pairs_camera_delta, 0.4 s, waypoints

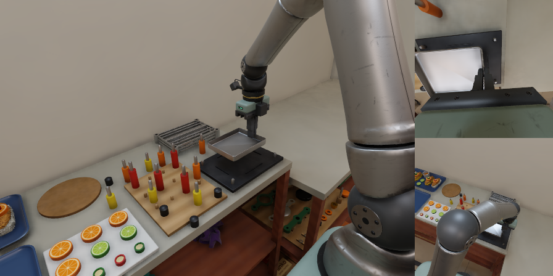R 149 -16 817, 6 88 47, 76 -34 55, 2. Base. Camera 471, -5 -88 -47

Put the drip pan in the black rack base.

position x=+5 y=+16 z=+7 rotation rx=-0.1 ry=+0.0 rz=+0.0 grip=-2 | base forward=+0 left=+0 turn_left=+0.0
